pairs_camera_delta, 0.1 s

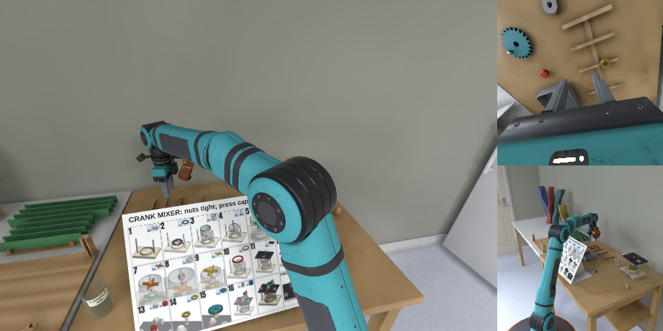R -303 96 851, 2 88 47, -2 -47 88, 46. Base. Camera 1393, -1 -88 -47

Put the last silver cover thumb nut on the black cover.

position x=-70 y=+30 z=-4 rotation rx=-0.1 ry=-7.7 rz=-3.6 | base forward=+0 left=+0 turn_left=+0.0
